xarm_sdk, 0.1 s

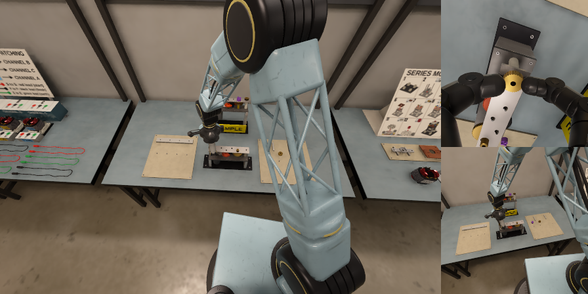R 532 357 1010, 0 1 -100, 93 38 0, 17, tips 0 -22 157, 30 110 168, 0 18 160, -30 111 167. Base. Camera 11 216 1791, 56 10 -82, 17 -99 0
arm.set_servo_cartesian([531.7, 357.4, 1010.2, 179.8, -0.3, 112.1])
arm.set_gripper_position(95)
arm.move_thumb(0.0, -22.5, 157.3)
arm.move_index(30.3, 110.3, 168.4)
arm.move_middle(0.0, 17.9, 159.7)
arm.move_ring(-30.3, 111.2, 167.4)
base.move(0.0, 0.0, 0.0)

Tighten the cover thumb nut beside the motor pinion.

arm.set_servo_cartesian([531.9, 356.5, 1009.0, 179.8, 0.2, 84.6])
arm.set_gripper_position(14)
arm.move_thumb(0.0, -5.3, 147.8)
arm.move_index(30.3, 103.3, 172.4)
arm.move_middle(0.0, -11.5, 141.0)
arm.move_ring(-30.3, 103.2, 172.4)
base.move(-0.2, 0.0, 0.0)
